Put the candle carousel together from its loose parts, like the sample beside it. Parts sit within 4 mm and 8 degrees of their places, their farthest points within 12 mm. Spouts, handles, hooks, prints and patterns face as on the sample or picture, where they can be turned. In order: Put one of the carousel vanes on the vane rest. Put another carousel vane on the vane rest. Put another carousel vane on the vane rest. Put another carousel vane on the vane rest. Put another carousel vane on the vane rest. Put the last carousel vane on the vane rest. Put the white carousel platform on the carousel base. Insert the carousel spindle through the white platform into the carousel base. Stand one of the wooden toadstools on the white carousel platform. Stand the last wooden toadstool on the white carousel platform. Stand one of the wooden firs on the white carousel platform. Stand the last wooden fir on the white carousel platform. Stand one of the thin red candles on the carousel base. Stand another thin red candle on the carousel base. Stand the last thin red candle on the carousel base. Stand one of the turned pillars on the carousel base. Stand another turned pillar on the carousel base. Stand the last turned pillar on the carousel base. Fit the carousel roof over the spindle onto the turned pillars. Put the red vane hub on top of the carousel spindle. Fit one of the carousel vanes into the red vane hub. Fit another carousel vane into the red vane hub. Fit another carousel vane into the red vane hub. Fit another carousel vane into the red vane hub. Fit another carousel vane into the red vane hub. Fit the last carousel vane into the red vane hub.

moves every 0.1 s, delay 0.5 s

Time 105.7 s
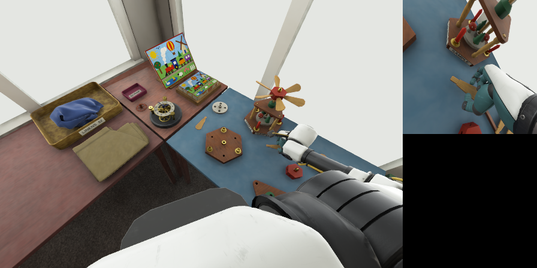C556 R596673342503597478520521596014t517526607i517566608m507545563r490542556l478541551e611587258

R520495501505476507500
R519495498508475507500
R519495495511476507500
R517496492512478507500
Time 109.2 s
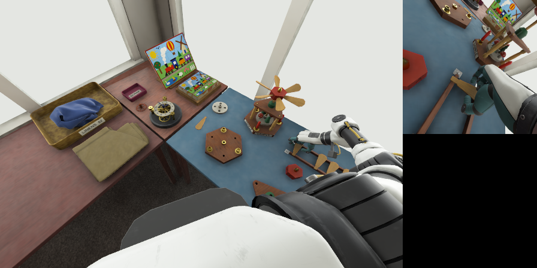C556 R624680345500600501422500563024t516520607i517572608m507544565r490542558l478541552e605590277

R498484499r500500502
R498490499l501500501
R498495499r500499501
hold
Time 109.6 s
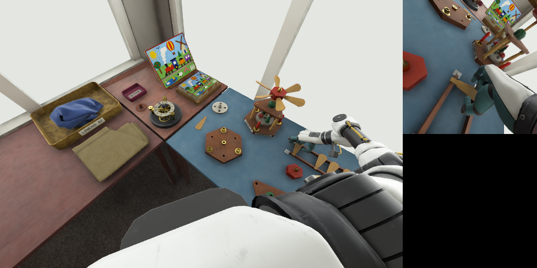C556 R623678345500600501422500563024t516520606i516574607m507543573r490541563l478540557e606588276

hold
R482495500499498500500
R466494501499495501500
R454496500500494502500
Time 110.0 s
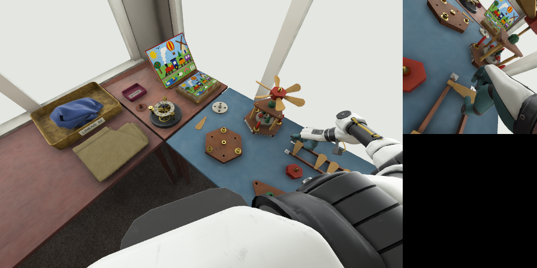C556 R623673345500600500422500563024t517520606i516574607m507543574r490541566l479540559e610582274

R448500499501495502500
R446502499502495501500
R446502500502495501500
R447501502503496502500
R447500505504498502500
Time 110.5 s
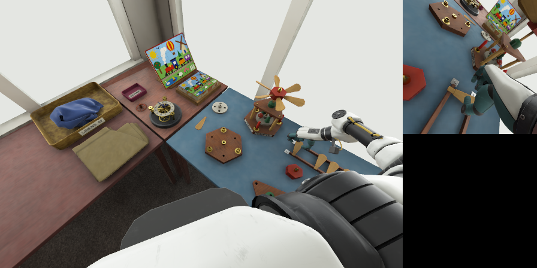C556 R617672345499600500420500560024t517520606i516574607m507543574r490540566l479540559e611579273

R447499507505498502500
R447497509506499502500
R448495510506499502500
R448494512506500501500
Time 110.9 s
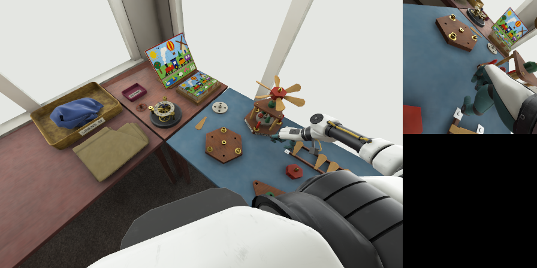C556 R592674346497600502415496553024t517520606i516574607m507543574r490540566l479540559e612581269

R449494514505500501500
R449494515504500501500
R450493518503501500500
R451494520
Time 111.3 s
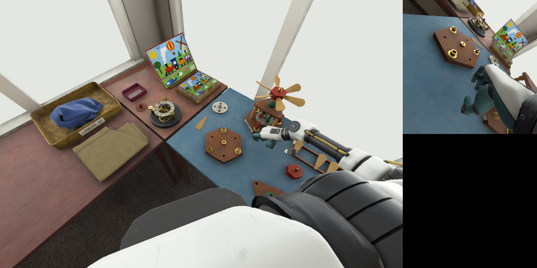C556 R572674349494600508414491551024t517520606i516574607m507543574r490540566l479540559e609590265

R452494523
R454495525499500499500
R455497528497500499500
R456498530496500498500
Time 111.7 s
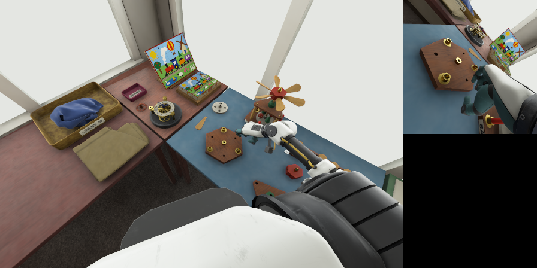C556 R551671355492599515414486550024t517520606i516574607m507543574r490540566l479540559e595608263

R457499531495499498500
R457501531494499498500
R460504530494499497500
R464506527495500496500
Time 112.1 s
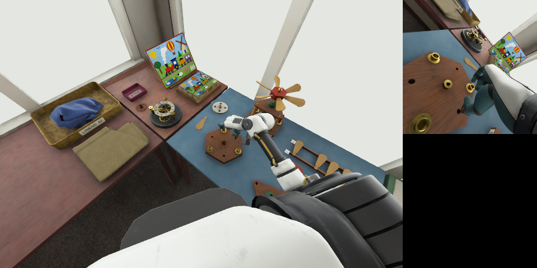C556 R531669365493599516415486551024t517520606i516574607m507543574r490540566l479540559e572623270

R472507519496500497500
R480506513497500498500
R489505507
R493502504500500499500
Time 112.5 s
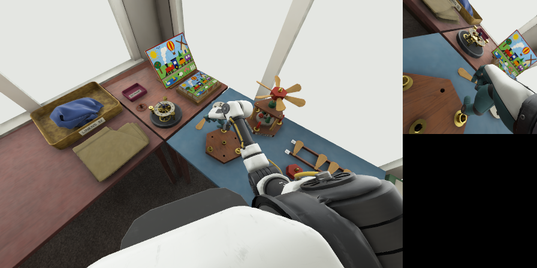C556 R513670378495600508414492551024t517520606i516574607m507543574r490540566l479540559e547624286

R496501501
hold
hold
hold
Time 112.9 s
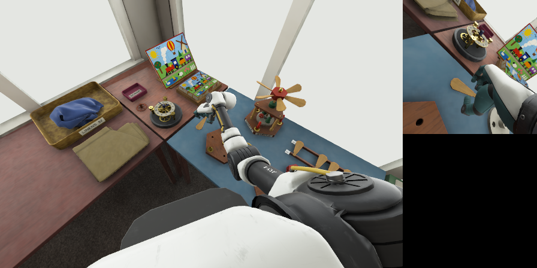C556 R501673387499600500414499550024t517520606i516574607m507543574r490540566l479540559e532616299

hold
hold
R500498499
R501499499
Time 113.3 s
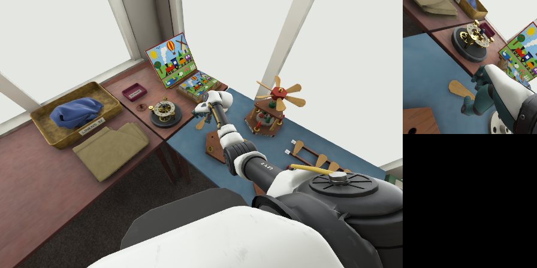C556 R499674389500600500414500550024t517520606i516574607m507543574r490540566l479540559e530614301

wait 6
R499507499
R499515499500501500500
R499517499
R499512499
R499508499
